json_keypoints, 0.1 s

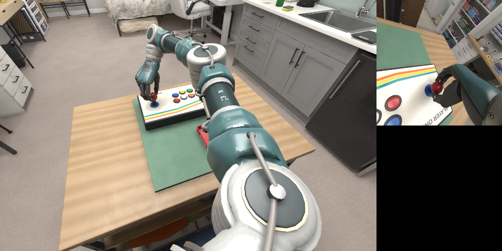R 541 -471 115, 0 0 -100, -10 99 0, 26, tips 15 28 124, 24 70 125, 6 68 125, -10 40 64, -21 39 57. Head -56 47. Camera 98 -72 556, 37 -56 -74, -83 -55 0
{"arm": {"points": [540.8, -471.1, 234.7, 543.7, -493.6, 114.6, 538.9, -447.5, 114.7], "thumb": [15.2, 27.7, 123.8], "index": [23.6, 70.2, 124.7], "middle": [6.4, 67.8, 125.2], "ring": [-9.5, 40.0, 63.6], "little": [-21.4, 39.5, 57.5]}, "head": [-0.985, 0.824]}

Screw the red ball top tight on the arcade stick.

{"arm": {"points": [540.9, -471.4, 234.6, 539.2, -486.4, 114.5, 543.6, -455.4, 114.7], "thumb": [17.2, 48.3, 116.9], "index": [22.8, 60.8, 122.8], "middle": [5.5, 54.4, 120.3], "ring": [-9.5, 40.0, 60.6], "little": [-20.4, 40.5, 55.5]}}
